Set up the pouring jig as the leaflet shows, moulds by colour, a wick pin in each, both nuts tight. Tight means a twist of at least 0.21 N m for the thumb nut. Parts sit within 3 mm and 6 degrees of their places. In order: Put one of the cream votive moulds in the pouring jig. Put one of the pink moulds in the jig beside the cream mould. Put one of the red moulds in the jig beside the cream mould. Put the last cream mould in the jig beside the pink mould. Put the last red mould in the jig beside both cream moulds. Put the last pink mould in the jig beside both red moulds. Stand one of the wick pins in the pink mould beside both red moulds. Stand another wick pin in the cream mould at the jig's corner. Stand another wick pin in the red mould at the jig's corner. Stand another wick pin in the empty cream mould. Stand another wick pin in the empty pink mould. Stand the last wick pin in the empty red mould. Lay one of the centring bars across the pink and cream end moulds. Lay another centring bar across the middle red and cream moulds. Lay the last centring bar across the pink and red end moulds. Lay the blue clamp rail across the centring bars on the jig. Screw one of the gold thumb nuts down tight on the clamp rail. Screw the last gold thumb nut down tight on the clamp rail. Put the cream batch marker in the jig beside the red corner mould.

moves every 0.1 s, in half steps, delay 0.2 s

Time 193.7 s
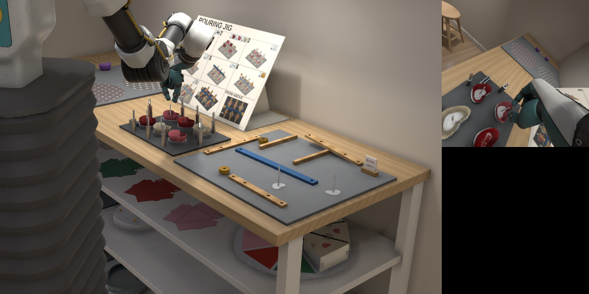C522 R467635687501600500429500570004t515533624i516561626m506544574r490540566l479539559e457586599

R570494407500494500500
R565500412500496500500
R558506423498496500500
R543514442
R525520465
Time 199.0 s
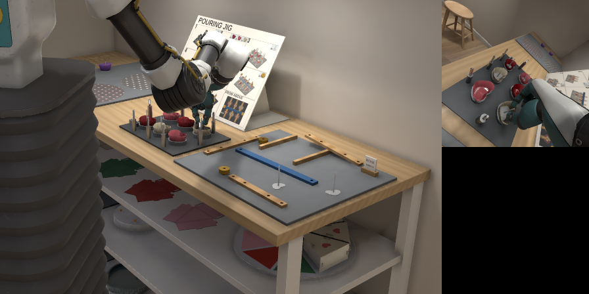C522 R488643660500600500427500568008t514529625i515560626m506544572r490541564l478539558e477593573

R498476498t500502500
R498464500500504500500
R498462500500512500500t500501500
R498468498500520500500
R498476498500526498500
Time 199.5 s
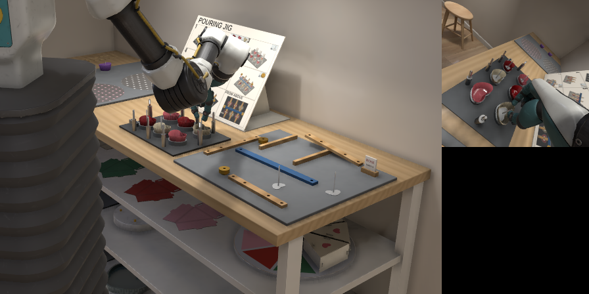C522 R488639660500600500428500569005t515532624i515561626m506544574r490540566l478539559e479593572

R498484498500526498500
R496490499500524500500
R496492499500522500500
R498494500500516500500
R498496500500510500500
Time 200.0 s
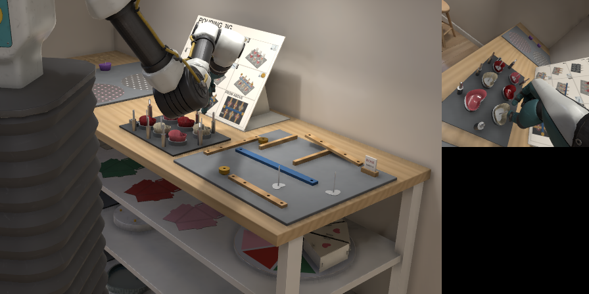C522 R489634660500600500443500582004t515533624i515561626m506544574r490540566l478539559e479594567

R498496500
hold
hold
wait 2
B498499499
B493495496
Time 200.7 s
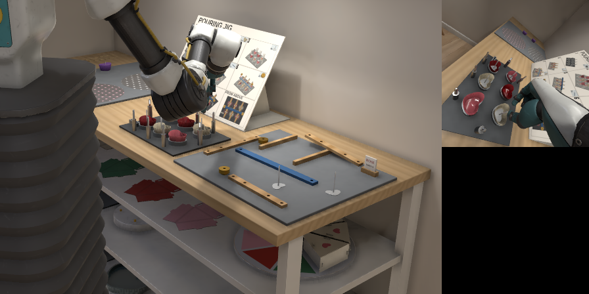C522 R489634660500600500450500587004t515533624i515561626m506544574r490540566l478539559e478595565

B486489491
B479484487
B472480484
B467477481
B465475479
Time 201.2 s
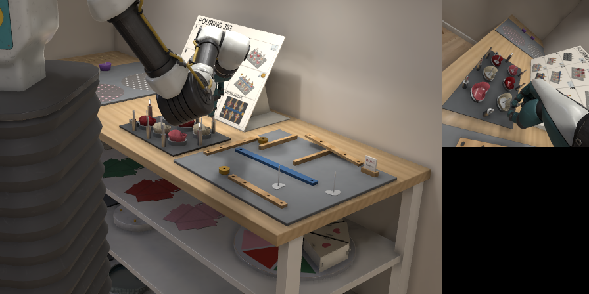C522 R494634653500600500452500588004t515533624i515561626m506544574r490540566l478539559e482595557

B464475478
B466476479
B468478481
B473481484
B479485487
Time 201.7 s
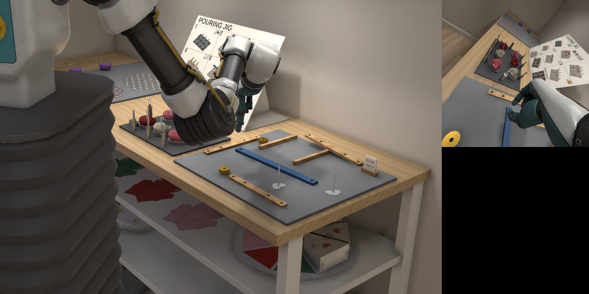C522 R512634624500600500459500591004t515533624i515561626m506544574r490540566l478539559e492595531

B487490491
B494495496
hold
hold
hold
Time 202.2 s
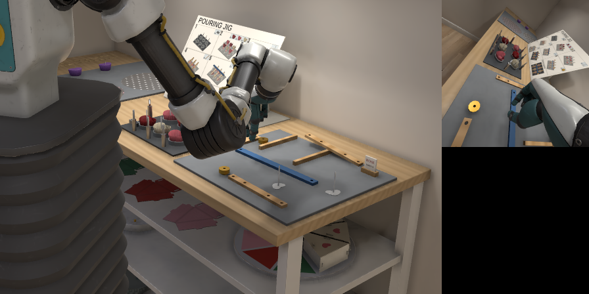C522 R520634608500600500463500593004t515533624i515561626m506544574r490540566l478539559e496595516

hold
hold
hold
hold
hold
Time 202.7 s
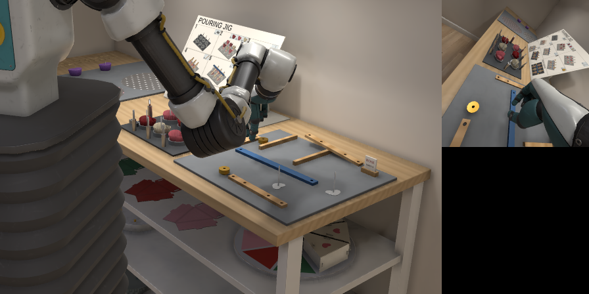C522 R520634608500600500463500593004t515533624i515561626m506544574r490540566l478539559e497595516

R503492490500510500500
R511488477500520500500
R517490464500530500500
R520492456500536500500
R520494456500538500500
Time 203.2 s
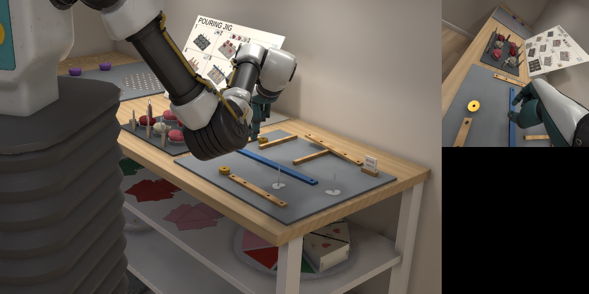C522 R522633606500600500472500596004t515533624i515561626m506544574r490540566l478539559e498595513

R522494457500540498500
R522496459500540498500
R522498457500540500500
R522502457500540500500
R522502457500540500500
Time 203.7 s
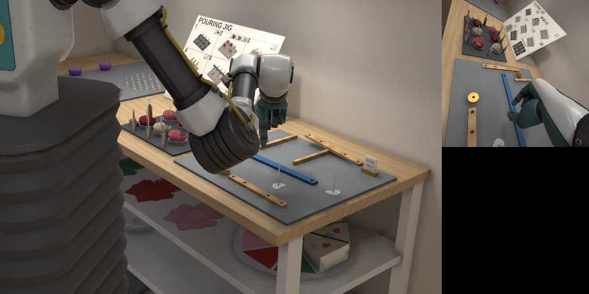C522 R528632595500600500506500600004t515533624i515561626m506544574r490540566l478539559e501593497

R520504458500538500500
R520504458498538500500
R519508464498534500500
R516510470500530500500
R511518477500522498500
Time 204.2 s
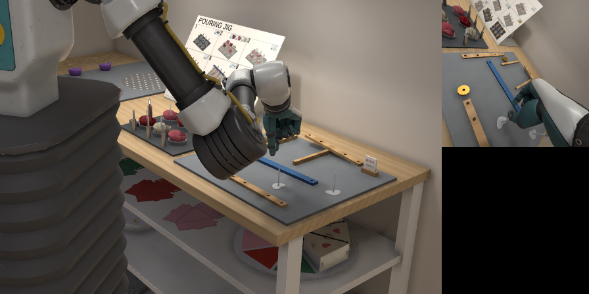C522 R533633585500600500536500593004t515533624i515561626m506544574r490540566l478539559e503590485

R506522485498514498500
R503516494
R500506500500502500500
hold
R498498500
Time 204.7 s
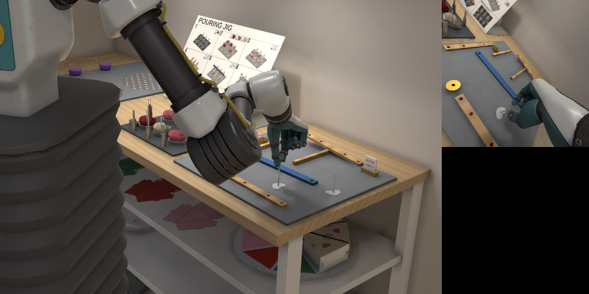C522 R537638579500600500552500585004t515533624i515561626m506544574r490540566l478539559e501590481

hold
hold
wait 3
R497498504
hold
hold
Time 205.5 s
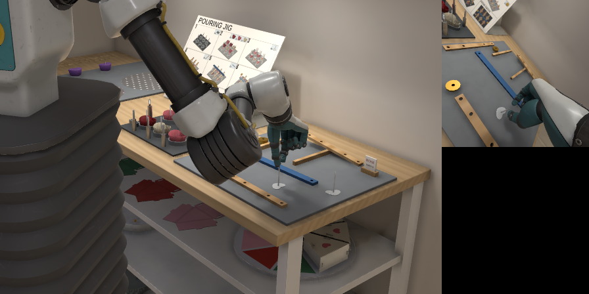C522 R537638579500600500552500585004t515533624i515561626m506544574r490540566l478539559e501590481

hold
R498510502
R499522504
R499526504
R498520502
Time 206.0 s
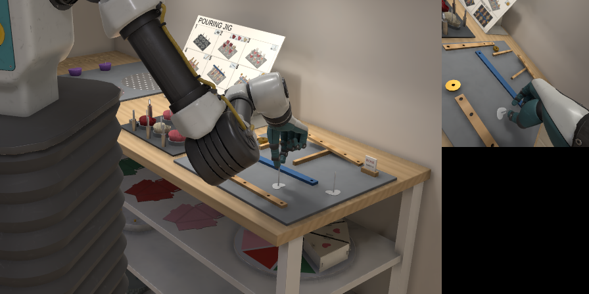C522 R537640579500600500552500585004t515533624i515561626m506544574r490540566l478539559e500591481

hold
R498502500
hold
hold
hold
R500498500
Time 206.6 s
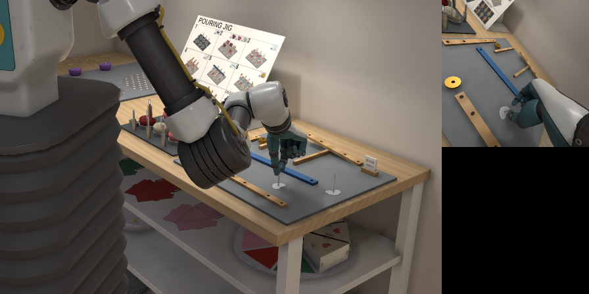C522 R537644580500600500552500585004t515533624i515561626m506544574r490540566l478539559e497593483

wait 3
Rt500505500i501494500
hold
Rt500505500i501493500
Rt500505500i501494499
Rt500505500
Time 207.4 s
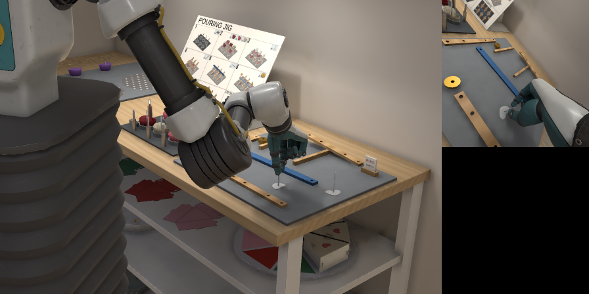C522 R537644580500600500552500585000t515537625i516556626m506544574r490540566l478539559e497593483

Rt500502499
Rt500503498i500496499m500500499r500500499l501500499
Rm500500498r500501498l501500498
Rm500500497
Rt501503499r500501498
